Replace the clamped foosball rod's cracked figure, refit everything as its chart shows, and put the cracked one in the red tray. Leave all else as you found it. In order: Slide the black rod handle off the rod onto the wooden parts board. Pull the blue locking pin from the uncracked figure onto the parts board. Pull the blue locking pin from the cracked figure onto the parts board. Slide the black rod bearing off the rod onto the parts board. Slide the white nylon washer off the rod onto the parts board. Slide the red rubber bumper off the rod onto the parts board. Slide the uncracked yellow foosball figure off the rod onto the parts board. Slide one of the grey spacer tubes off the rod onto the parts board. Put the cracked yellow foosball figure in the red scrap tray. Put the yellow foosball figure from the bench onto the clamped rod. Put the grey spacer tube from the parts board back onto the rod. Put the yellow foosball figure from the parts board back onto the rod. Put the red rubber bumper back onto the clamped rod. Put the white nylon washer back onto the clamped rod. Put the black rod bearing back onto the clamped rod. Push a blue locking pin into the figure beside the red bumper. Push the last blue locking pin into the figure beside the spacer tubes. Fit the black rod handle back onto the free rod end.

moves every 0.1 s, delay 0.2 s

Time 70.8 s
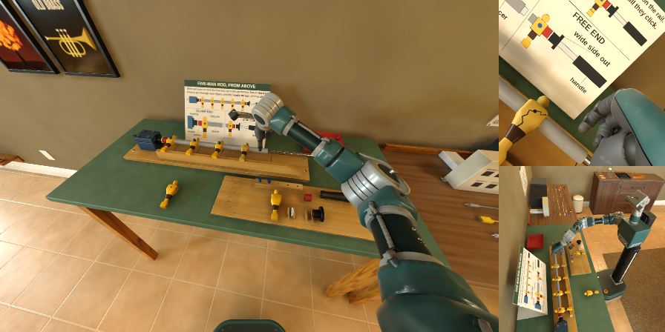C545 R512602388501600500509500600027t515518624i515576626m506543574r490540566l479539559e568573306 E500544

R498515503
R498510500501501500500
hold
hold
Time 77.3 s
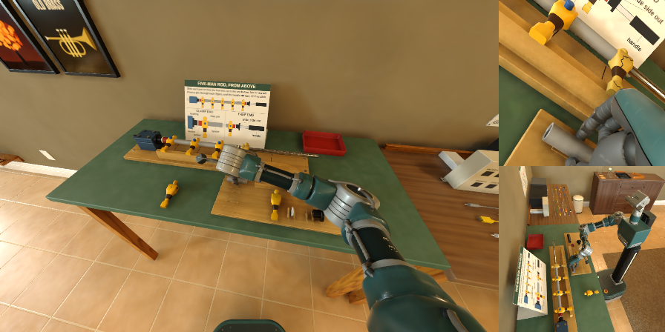C545 R489625360499600500518500598011t515528624i515563626m506545563r490542556l478541551e561589304 E500544

R499477499t501487500i500514499m500498505l500499503
R499472501500496499500t501490500m500499507r500497504l501498506e504483506
R500473504499492498500t500495500i500506500m500500506r500499506
R501482508500487499500m500501506l500500503
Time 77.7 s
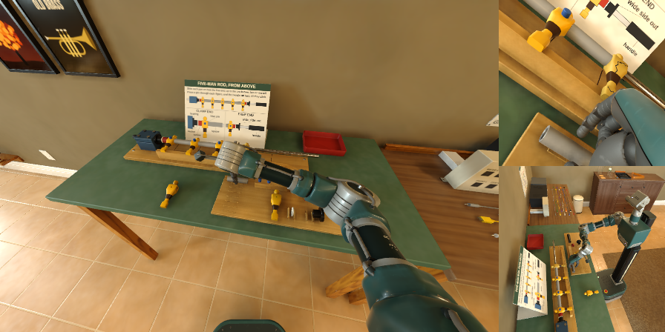C545 R489620359499600500518500598022t515521624i515572625m506543566r490541559l478541553e560587305 E500544

R501490510500484500500l500500502
R502495510500482500500r500500502l500500502
R502495511500482500500r500500502
R502495511500482500500
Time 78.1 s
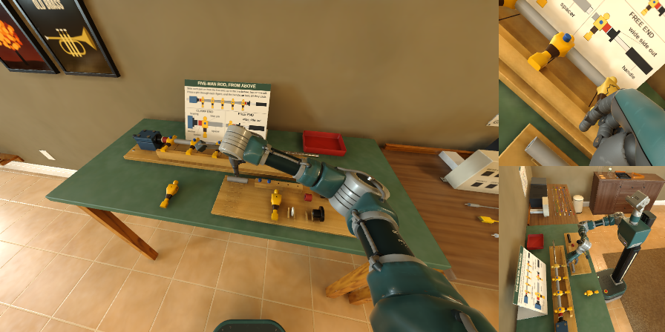C545 R490611363501600500500500600030t515516624i515578625m506544573r490540564l479540558e563581306 E500544

R501495511500481501500
R501495511501481501500
R502495511501482500500
R502495511500482500500
